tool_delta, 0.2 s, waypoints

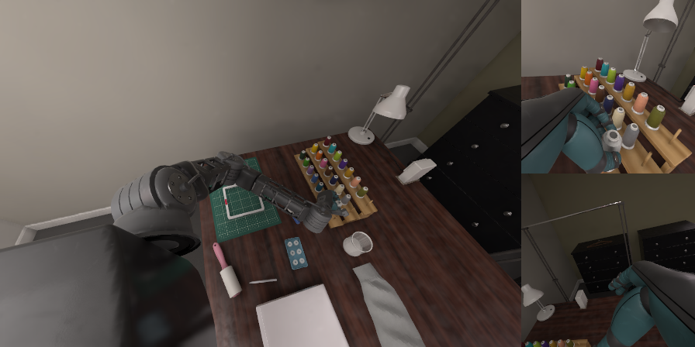R 356 154 -44, -4 69 73, 100 1 4, 96, tips 15 -12 123, 21 106 124, 4 106 125, -13 107 122. L 328 686 319, 70 71 3, 5 -1 -100, 24, tips 15 -27 124, 24 -65 125, 6 -66 125, -10 -43 56. Base. Camera 846, 0 82 57, 100 0 0

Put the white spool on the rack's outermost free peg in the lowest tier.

R500501499 L500509524500496500485t501485495i499508498m500508497r500501500 B500500500
